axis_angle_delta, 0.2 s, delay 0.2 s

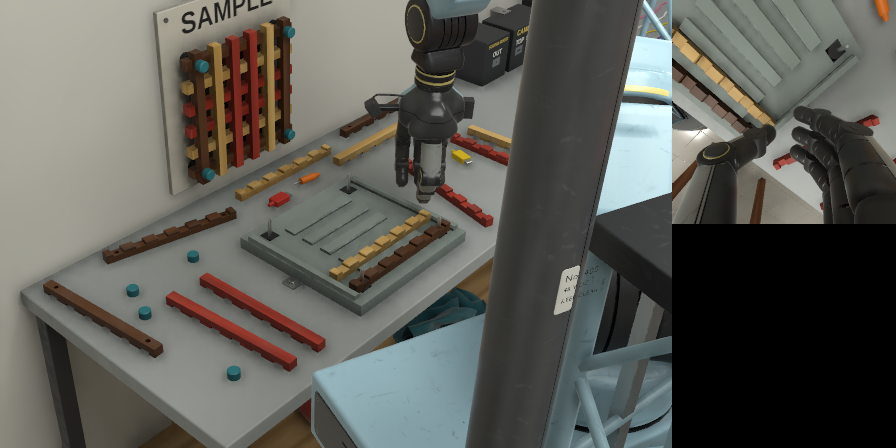R 653 -210 921, 4 0 -100, 90 -43 4, 20, tips 0 -23 176, 30 21 178, 0 21 179, -30 20 179. Camera -377 513 1676, 73 -40 -56, -47 -88 2

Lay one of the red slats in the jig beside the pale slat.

position: 2.8 -4.5 -0.7; rotation: 0.00 0.00 -1.00 29.6; gripper: 2.0; thumb: 0.0 0.0 0.0; index: 0.0 0.0 0.0; middle: 0.0 0.0 0.0; ring: 0.0 0.0 0.0
